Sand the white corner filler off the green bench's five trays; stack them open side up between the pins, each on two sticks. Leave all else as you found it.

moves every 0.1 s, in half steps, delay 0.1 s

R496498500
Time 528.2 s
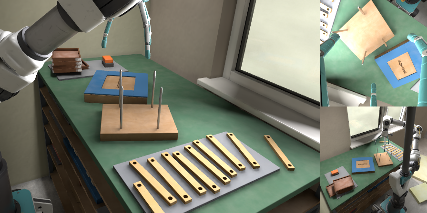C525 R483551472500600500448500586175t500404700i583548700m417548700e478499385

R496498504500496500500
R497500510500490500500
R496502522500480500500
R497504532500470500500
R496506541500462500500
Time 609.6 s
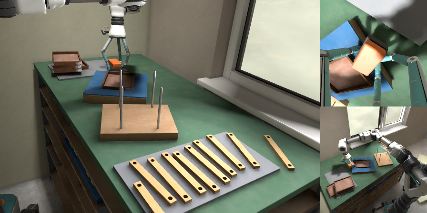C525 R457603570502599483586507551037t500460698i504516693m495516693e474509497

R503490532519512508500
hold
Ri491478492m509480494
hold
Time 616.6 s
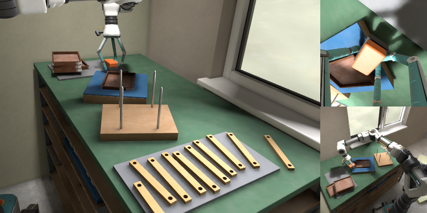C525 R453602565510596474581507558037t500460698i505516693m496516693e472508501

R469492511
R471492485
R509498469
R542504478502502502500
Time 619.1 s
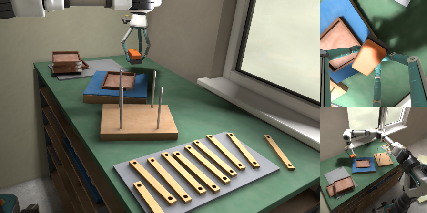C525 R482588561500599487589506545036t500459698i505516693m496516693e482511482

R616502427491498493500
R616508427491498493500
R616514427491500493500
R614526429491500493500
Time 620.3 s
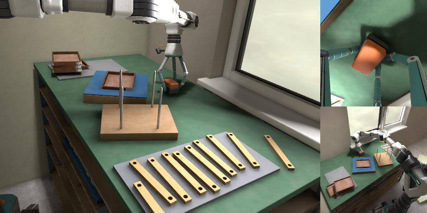C525 R524612536507597476589504546036t500459698i505516693m496516693e485517472

hold
hold
hold
R496498496t500526495i489487494m507490497
Rt500509499i497493498m502496499
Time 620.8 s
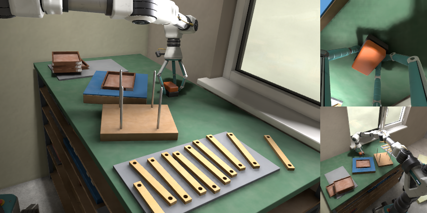C525 R524615536507597476589504545037t500460698i505517693m496517694e485517473

R494496497t500499500i501500500m499500500
Rt500498500
R496494496t500498500i502500500m499500500
R496490496t500498500i502500500m498500500
R498486496t500495500i509502501m491502501
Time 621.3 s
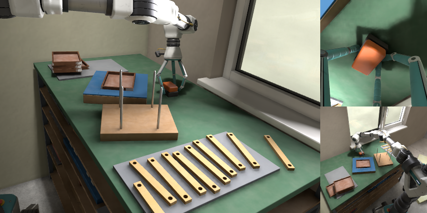C525 R524615536508597476589504546041t500456699i507518694m494518694e485517473

R496478496t500488500i525506504m475506504
R498468496t500485501i531508505m468509505
R498460496i526507504m473507504
R497466494t500496500i514503501
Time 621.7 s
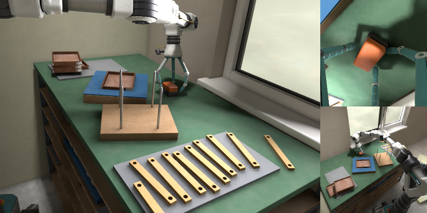C525 R524611536508597476589504545083t500442699i535524699m465525699e485517472

Rt500501500i507501500m494501500
Rt500503500i503500500m497500500
Rt500504500
Rt500505500
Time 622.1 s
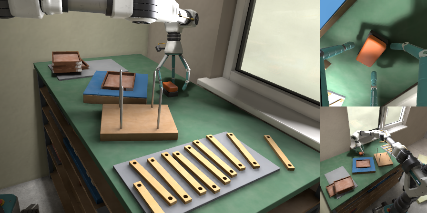C525 R524608536508597476589504545095t500442699i545526699m455526700e486517471

Rt500505500
Rt500503500
hold
R496496496
R494496497
hold
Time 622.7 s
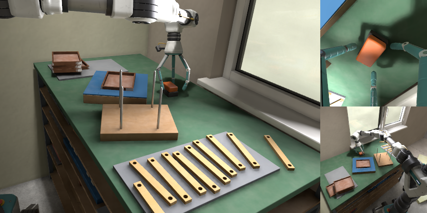C525 R524608536508597476589504545092t500448699i545526699m455526700e486517471

hold
hold
R498478498
R498456496
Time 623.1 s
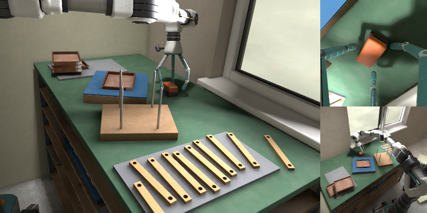C525 R524608536508597476589504545092t500448699i545526699m455526700e486517471

R498434496508500503500
R497428494519502506500
R497442494529504507500
R497464494533504509500
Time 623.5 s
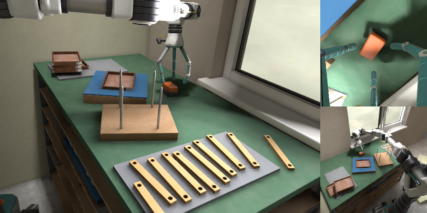C525 R524599536506598482589503545092t500448699i545526699m455526700e487517466

R497482494529504509500e505524443
R498492496525502508500e504522457
R498494496e500518476
hold
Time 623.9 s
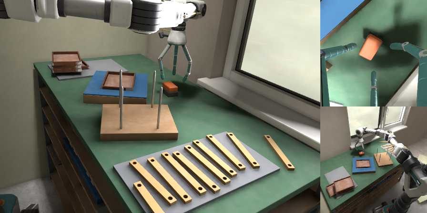C525 R523596537501600498590500544092t500448699i545526699m455526700e488521455

hold
hold
hold
hold
R498512498
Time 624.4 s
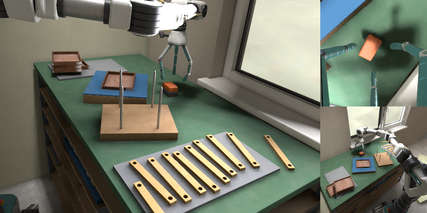C525 R523596537500600500590500544092t500448699i545526699m455526700e488522453

R498528498
R496550498
R496566498
R498568498
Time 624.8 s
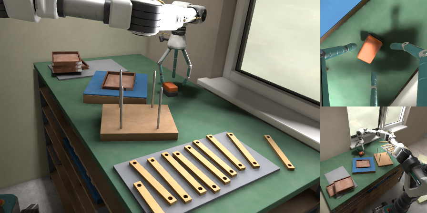C525 R523602537500600500590500544092t500448699i545526699m455526700e488522454

R498562498
R498548498
R498534496
R498518496
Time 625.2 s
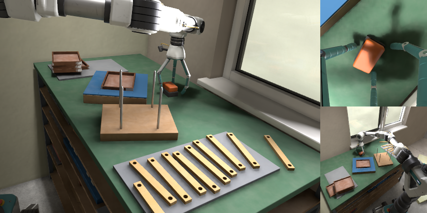C525 R523612537500600500590500544092t500448699i545526699m455526700e488522456

R496508496
hold
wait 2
Rt500506500i495497500m505497500
Rt500511500i490494500m510494500
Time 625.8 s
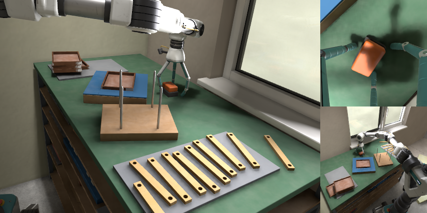C525 R523614537500600500590500544092t500448699i545526699m455526700e488521456

Rt500512500i490494500m510494500
Rt500512500i490494500m510494500
Rt500498500i490494500m510494500
Ri501500500m510494500
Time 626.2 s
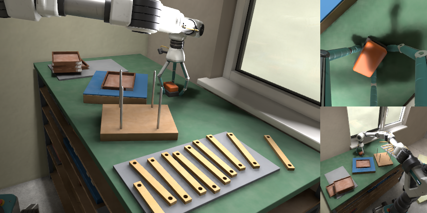C525 R523614537500600500590500544068t500460699i535521699m464521700e488521456

Rm510493500
Rm510493500
Rt500507499i490494498m506496498
Rt500520497i474485494m519489493
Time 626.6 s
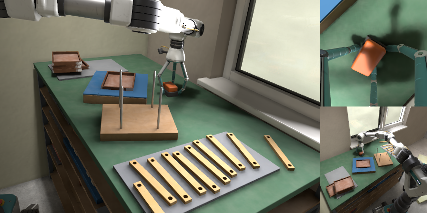C525 R523614537501600500590500544064t500455699i535520699m474515700e488521456

Rt500532493i462478488m530482487
Rt500534491i472480489m530477486
Rt500540489i483478492m521474489
Rt500537491i494477496m510472493
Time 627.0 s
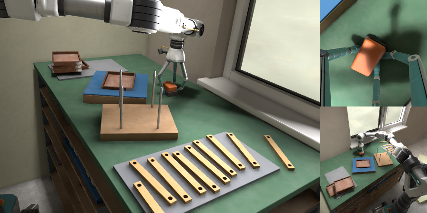C525 R523614537500600500590500544037t500458699i508515694m494515694e488521456

Ri495476496m507470493
Ri496476495m505469492
Ri497476495m504468492
Ri498476495m503468492
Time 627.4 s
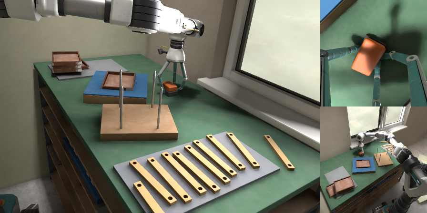C525 R523614537500600500590500544036t500458699i508514695m495514695e488521456

R498492496i500476495m502468492
R498478496i501476496m500467493
R496456496i502476496
R492426497t500539490i503475496m499468493e502504498
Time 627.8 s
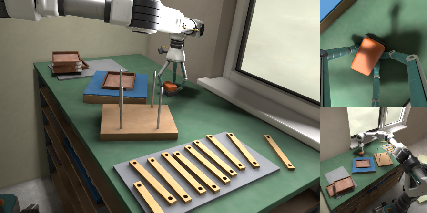C525 R523614537500600500590500544036t500456699i509512696m495513695e488522456

R484402497500496500500i503474495m498469493e501502494
R460394498498490500500e501502490
R428400498498482500500e501500486
R397420497496476498500e501502484
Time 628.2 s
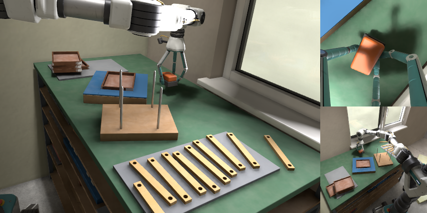C525 R521601538500600500589500546036t500455699i510511696m495512695e488522453

R379440497496472498500m497471494e499508486
R369462496496470498500
R363476496498470498500
R359486497498470500500
